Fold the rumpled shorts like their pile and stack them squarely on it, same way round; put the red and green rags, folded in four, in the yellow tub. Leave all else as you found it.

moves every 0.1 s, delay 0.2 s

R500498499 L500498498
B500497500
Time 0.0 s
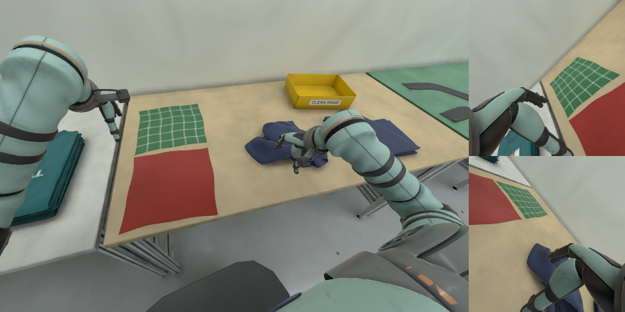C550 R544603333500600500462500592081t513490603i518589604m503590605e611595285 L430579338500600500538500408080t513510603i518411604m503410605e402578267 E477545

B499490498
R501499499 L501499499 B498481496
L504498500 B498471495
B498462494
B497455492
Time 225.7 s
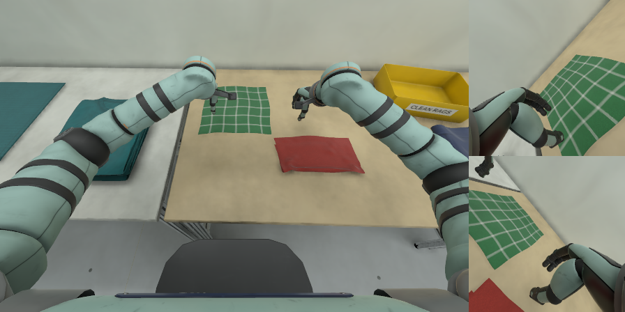C558 R550607362500600504493496600041t512513604i518565605m504566605e604582287 L483608370500600504500504400040t513487604i518435605m504434605e422578302 E500552

R468511530500502500500 L489510519
R471513529500502500500 L490510519500500500500
R474514527500502500500 L491511518499500500500
R479515525500502501500 L493511516
R484515523500502501500 L495512515500500500500
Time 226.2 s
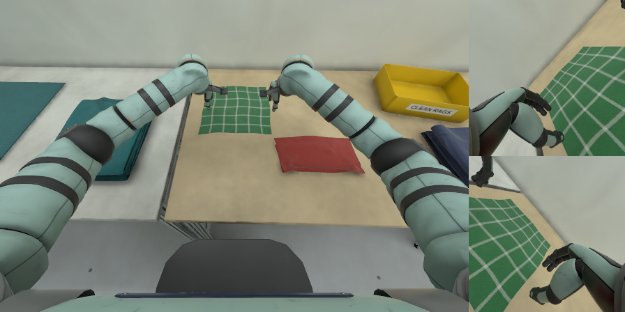C558 R533614379501600501497499600041t512513604i518565605m504566605e583581299 L477615382500600501500501400040t513487604i518435605m504434605e426577303 E500552

R491515520500502500500 L497513515499500500500
R496515517500502500500 L498513514
R499517515 L500515514
R500518513 L500516513
R501516510 L500515509
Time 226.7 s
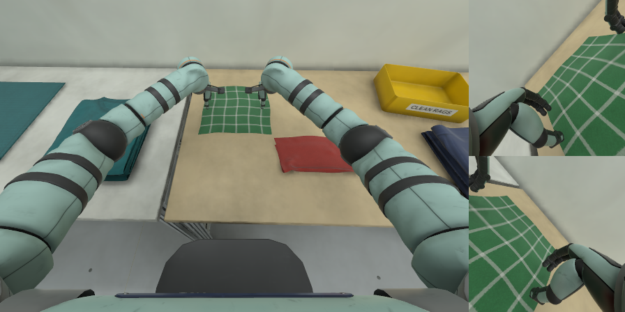C558 R528623390501600500500500600041t512513604i518565605m504566605e568579304 L476624391500600499500499400040t513487604i518435605m504434605e434576305 E500552

R502514506 L500512505
R501510502 L501508502
R501507499 L501505499
R501504497 L500503498
R501502497 L500502498
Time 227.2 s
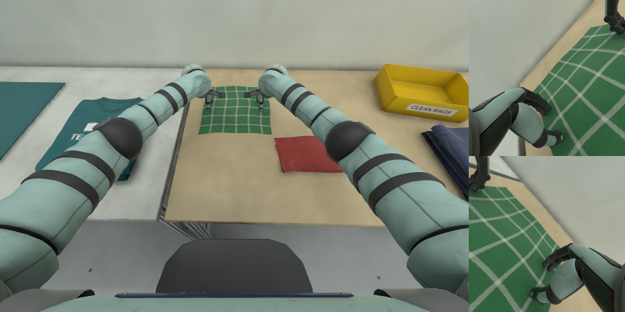C558 R528631394500600500500500600041t512513604i518565605m504566605e561578304 L476631395500600500500500400040t513487604i518435605m504434605e441576305 E500552

hold
R500499498 L500499497
hold
hold
hold
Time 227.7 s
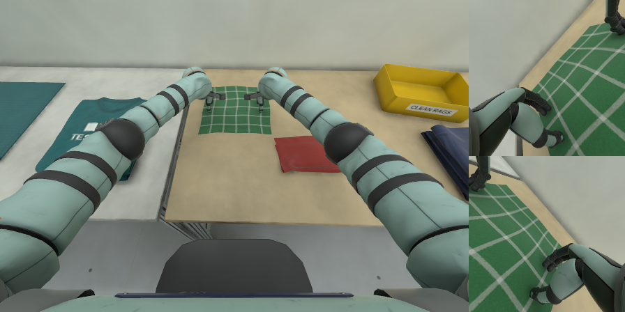C558 R528632394500600500500500600041t512513604i518565605m504566605e561578305 L476632395500600500500500400040t513487604i518434605m504434605e442576305 E500552

Rm499499500
Lm500500501
R502499497
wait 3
Rt500505500i500495500m500495500 L499500498t500495500i500505500m500505500
hold
Ri500495500m500495500 Lt500495500i500505500m500505500
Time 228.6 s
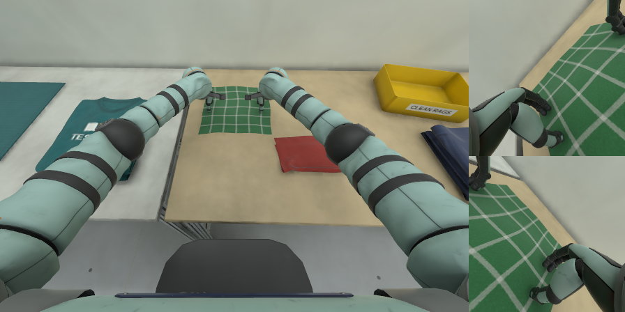C558 R528632394500600500500500600039t513513604i518564605m503564605e562579304 L476632395500600500500500400038t513486604i518436605m504435605e442576306 E500552

Rt500504500i500495500m500495500 Lt500496500i500505500m500505500
Rt500504500i500495500m500495500 Lt500496500i500505500m500505500
Rt500504500i500495500m500495500 Lt500496500i500505500m500505500
Rt500504500i500495500m500495500 Lt500495500i500505500m500505500
Rt500504500i500495500m500495500 Lt500495500i500505500m500505500
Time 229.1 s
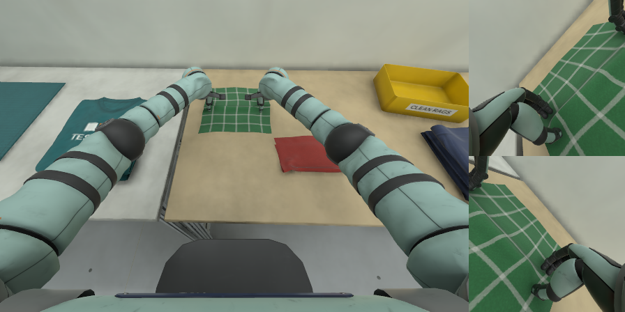C558 R528632394500600500500500600025t513519604i518556605m503556605e562579305 L476632395500600500500500400025t513481605i518444605m504443605e442576306 E500552

Rt500505500i500495500m500495500 Lt500495500i500505500m500505500
Rt500505500i500494500m500495500 Lt500495500i500505500m500505500
Rt500505500i500494500m500495500 Lt500494500i500505500m500505500
Rt500505500i500494500m500495500 Lt500494500i500505500m500505500
Rt500505500i500493500m500495500 Lt500494500i500506500m500505500
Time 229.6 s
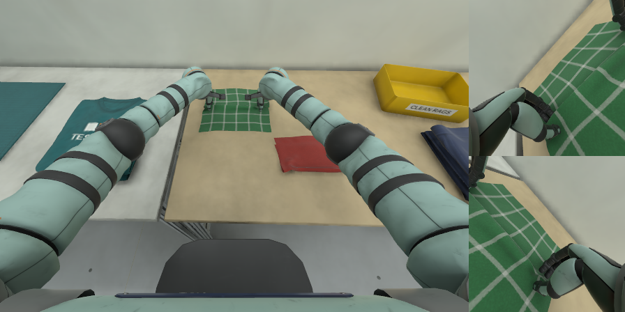C558 R528632394500600500500500600012t513524605i518549606m503549605e562579305 L476632395500600500500500400011t513475605i518451605m504451605e442576306 E500552

Rt500506500i500493499m500494500 Lt500493500i500506500m500505500
Rt500506500i500493498m500494500 Lt500493499i500506499m500505500
Rt500506499i499494498m500494499 Lt500492499i500506498m500505500
Rt500507499m500495499 Lt500496499m500506499
Rt501516495i498492497m501495497 Lt500489497i499506498m500503498
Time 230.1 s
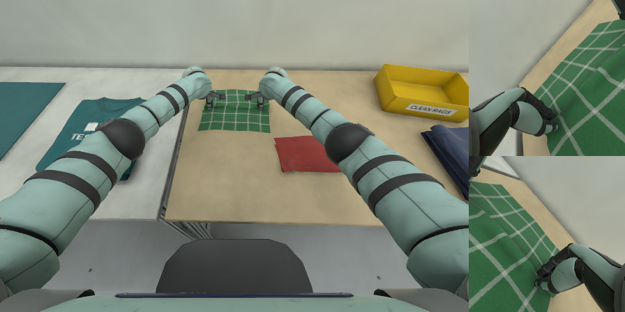C558 R528632394500600500500500600000t513529605i518542605m503542606e562579305 L476631395500600500500500400001t513471606i518457606m504457606e442576306 E500552

Rt503527488i498484492m501491495 Lt502476491i498514494m500506496
Rt505536480i497477487m502487492 Lt504466483i497521489m501509494
Lt505464480i497523487m501510494
Rm503488493 Li498523487m502510494
Rt505535481
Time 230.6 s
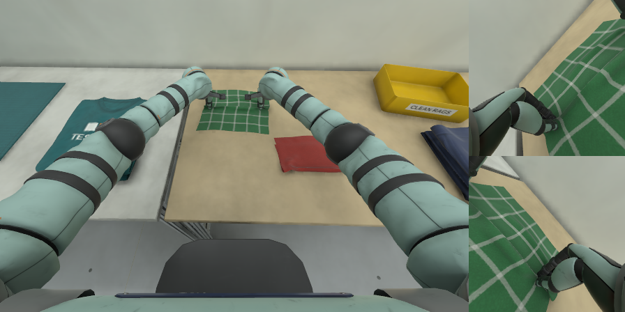C558 R528632394500600500500500600000t512531605i518540605m502540605e562579305 L476631395500600500500500400000t512468605i517459605m502460604e442576306 E500552

Lt505465480
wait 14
R500498499 L500498498
R500495498 L499495498
R501490498501500500500 L499491498501500500500
R501486497502500500500 L499487497502500500500
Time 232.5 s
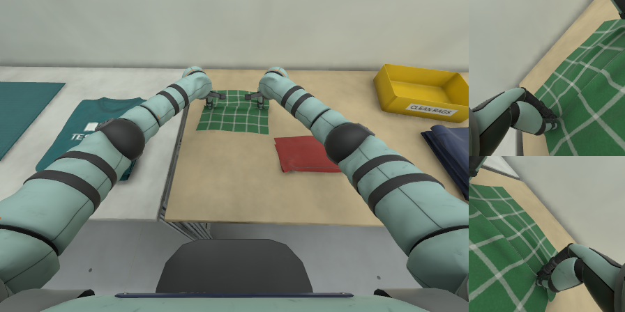C558 R528631394500600500500500600000t512531605i518540605m503540606e562579304 L476631395500600500500500400000t513468605i518459605m503460604e441576305 E500552

R500484496 L499484496502500500500
R501484496501500500500 L500483496502500500500
R501484497502500500500 L500483497
R500484497502500500500 L499484497502500499500
R500484497502500500500 L499484496
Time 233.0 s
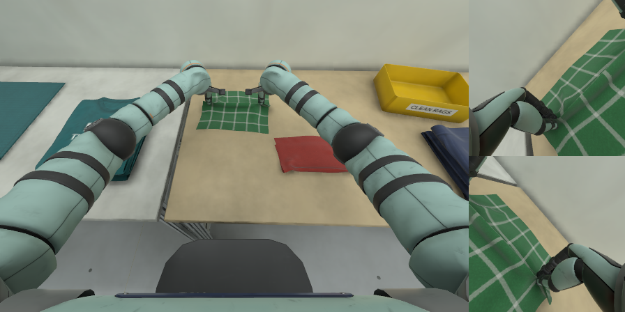C558 R528623393500600504500496600000t513532605i518540605m503540606e567578304 L476623394500600503500503400000t513468605i518459605m503460604e437576306 E500552

R500484496502500500500 L499484495502500500500
R500483495502500500500 L498483495503500501500e491495501
R499483494503500500500 L498484495502500500500
R499483494503500500500 L498484494502500500500
R499484495502500500500e506495500 L498484494502500500500
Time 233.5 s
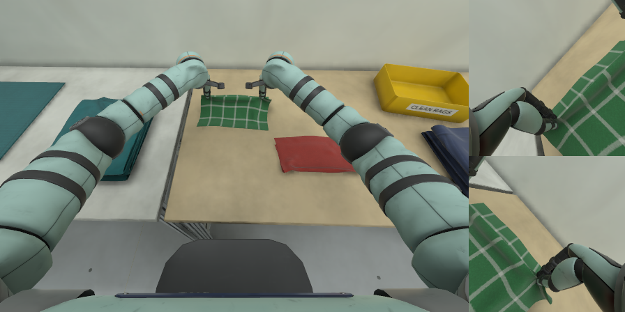C558 R528615392500600508500492600000t513532605i518540605m503540606e571578304 L475615393500600508500508400000t513468605i518459605m503460604e431574305 E500552

R499485494502500500500 L498484494502500500500
R499484494502500500500 L499485493502500500500
R499484494502500500500 L498485493502500500500
R499485493502500500500 L498485493502501500500
R499486492502500500500 L498485492502501500500
